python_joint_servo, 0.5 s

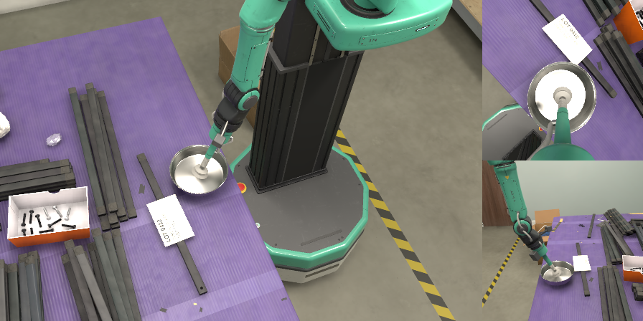R joints 77 48 37 89 0 -18 135, 161 -449 22, 9 -40 -91, -56 -78 29, 40. Torso joints 876. Camera 924 -725 1286, -50 26 -83, 37 93 6
arm.servo_j([1.347, 0.841, 0.639, 1.550, 0.009, -0.311, 2.362])
arm.gripper.move(0.040)
torso.move(0.876)

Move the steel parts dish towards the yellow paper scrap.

arm.servo_j([1.347, 0.913, 0.623, 1.475, 0.009, -0.290, 2.362])
